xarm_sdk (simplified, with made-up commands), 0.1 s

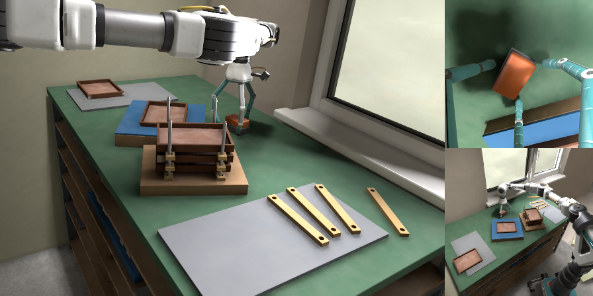R 523 -655 827, 0 0 -100, -66 75 0, 92, tips 0 -52 199, 45 26 199, -46 26 200. Base. Camera -606 -572 1290, 90 -4 -44, -1 -100 8
arm.set_servo_cartesian([523.1, -655.4, 827.3, -179.9, 0.0, -138.3])
arm.set_gripper_position(446)
arm.move_thumb(0.0, -52.3, 199.3)
arm.move_index(45.1, 25.7, 199.5)
arm.move_middle(-45.6, 26.0, 199.7)
base.move(0.0, 0.0, 0.0)

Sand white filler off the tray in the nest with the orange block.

arm.set_servo_cartesian([523.3, -655.6, 812.3, -179.9, 0.1, -138.3])
arm.set_gripper_position(447)
arm.move_thumb(0.0, -52.7, 199.4)
arm.move_index(45.5, 25.8, 199.5)
arm.move_middle(-45.9, 26.0, 199.1)
base.move(0.1, 0.2, 0.0)
